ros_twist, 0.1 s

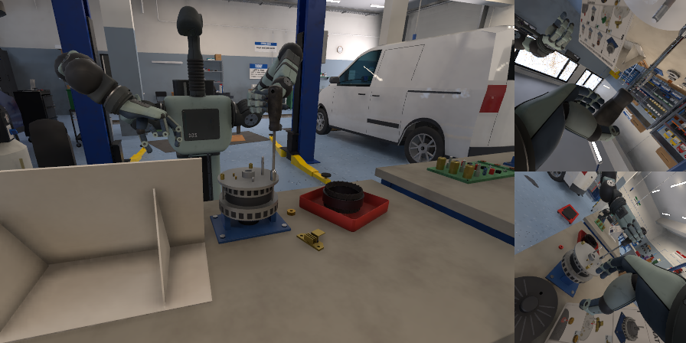R 551 -140 241, 3 21 -98, 11 97 22, 53, tips 13 7 104, 20 72 105, 6 72 106, -8 34 55. L 614 115 328, 99 17 0, -17 99 -1, 46, tips 13 -10 104, 17 -69 105, 3 -69 105, -10 -69 102. Base. Camera 1192 -116 384, -90 30 -33, 31 95 1

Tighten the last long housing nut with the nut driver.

right_twist: {linear: {x: 0.000, y: 0.004, z: 0.000}, angular: {x: 0.00, y: 0.00, z: 0.00}}
right_gripper: {position: 0.053}
right_thumb: {thumb_x: 0.000, thumb_y: 0.000, thumb_z: 0.000}
right_index: {index_x: 0.000, index_y: 0.000, index_z: 0.000}
right_middle: {middle_x: 0.000, middle_y: 0.000, middle_z: 0.000}
right_ring: {ring_x: 0.000, ring_y: 0.000, ring_z: 0.000}
left_twist: {linear: {x: 0.002, y: 0.005, z: -0.004}, angular: {x: 0.00, y: 0.00, z: 0.00}}
left_gripper: {position: 0.046}
left_thumb: {thumb_x: 0.000, thumb_y: 0.000, thumb_z: 0.000}
left_index: {index_x: 0.000, index_y: 0.000, index_z: 0.000}
left_middle: {middle_x: 0.000, middle_y: 0.000, middle_z: 0.000}
left_ring: {ring_x: 0.000, ring_y: 0.000, ring_z: 0.000}
cmd_vel: {linear: {x: 0.000, y: 0.000}, angular: {z: 0.00}}
